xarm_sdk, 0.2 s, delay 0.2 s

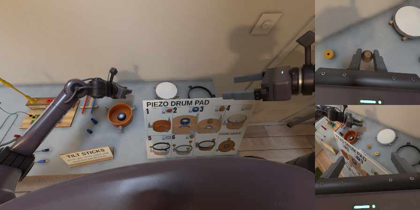R 336 -278 1137, 49 61 -62, 63 -74 -24, 110. L 588 93 882, 52 -45 -73, -66 -75 -1, 27. Base. Camera 123 -12 1427, 53 -8 -85, -14 -99 0
right.set_servo_cartesian([336.4, -277.9, 1136.5, -159.0, -48.4, 24.4])
right.set_gripper_position(850)
left.set_servo_cartesian([587.8, 93.3, 881.9, -179.5, -43.0, -41.5])
left.set_gripper_position(207)
base.move(0.0, 0.0, 0.0)

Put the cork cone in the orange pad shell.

right.set_servo_cartesian([336.0, -277.2, 1136.9, -159.0, -48.4, 24.4])
left.set_servo_cartesian([495.4, 127.6, 906.3, -180.0, -42.7, -45.7])
left.set_gripper_position(180)
base.move(-0.1, -0.1, 0.0)
